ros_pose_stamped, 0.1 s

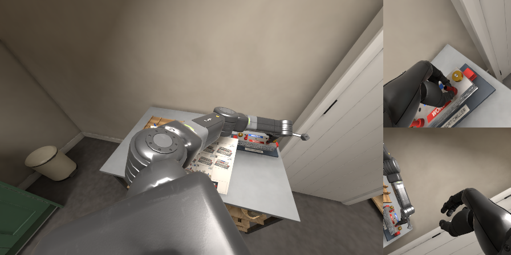R 481 -30 582, 38 55 -74, -9 82 56, 14, tips 15 32 124, 24 61 126, 6 61 125, -10 40 66, -21 39 60. L 655 354 99, 1 3 -100, -76 -65 -3, 0, tips 15 -36 124, 17 -58 125, 7 -45 63, -10 -43 56, -22 -42 51. Base. Head 67 44. Camera 27 76 701, 27 66 -70, 92 -39 -1
right_pose: {position: {x: 0.4807, y: -0.0301, z: 0.5820}, orientation: {x: 0.015, y: 0.934, z: 0.296, w: 0.201}}
right_gripper: {position: 0.0138}
right_thumb: {thumb_x: 0.0153, thumb_y: 0.0324, thumb_z: 0.1244}
right_index: {index_x: 0.0242, index_y: 0.0609, index_z: 0.1258}
right_middle: {middle_x: 0.0062, middle_y: 0.0615, middle_z: 0.1250}
right_ring: {ring_x: -0.0099, ring_y: 0.0405, ring_z: 0.0659}
right_little: {little_x: -0.0210, little_y: 0.0388, little_z: 0.0598}
left_pose: {position: {x: 0.6548, y: 0.3545, z: 0.0987}, orientation: {x: -0.907, y: 0.421, z: 0.003, w: 0.016}}
left_gripper: {position: 0.0000}
left_thumb: {thumb_x: 0.0155, thumb_y: -0.0365, thumb_z: 0.1242}
left_index: {index_x: 0.0166, index_y: -0.0577, index_z: 0.1251}
left_middle: {middle_x: 0.0066, middle_y: -0.0446, middle_z: 0.0628}
left_ring: {ring_x: -0.0101, ring_y: -0.0431, ring_z: 0.0556}
left_little: {little_x: -0.0219, little_y: -0.0420, little_z: 0.0507}
base: {forward: 0.0000, left: 0.0000, turn_left: 0.000}
head: {pan: 1.172, tilt: 0.774}

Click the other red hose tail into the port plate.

right_pose: {position: {x: 0.4808, y: -0.0303, z: 0.5820}, orientation: {x: 0.015, y: 0.934, z: 0.296, w: 0.202}}
right_thumb: {thumb_x: 0.0153, thumb_y: 0.0325, thumb_z: 0.1244}
right_ring: {ring_x: -0.0100, ring_y: 0.0407, ring_z: 0.0661}
right_little: {little_x: -0.0207, little_y: 0.0388, little_z: 0.0598}
left_pose: {position: {x: 0.6550, y: 0.3546, z: 0.0984}, orientation: {x: -0.907, y: 0.421, z: 0.003, w: 0.016}}
left_thumb: {thumb_x: 0.0179, thumb_y: -0.0529, thumb_z: 0.1181}
left_index: {index_x: 0.0188, index_y: -0.0421, index_z: 0.1188}
left_middle: {middle_x: 0.0066, middle_y: -0.0446, middle_z: 0.0627}
left_ring: {ring_x: -0.0104, ring_y: -0.0425, ring_z: 0.0557}
left_little: {little_x: -0.0213, little_y: -0.0413, little_z: 0.0509}
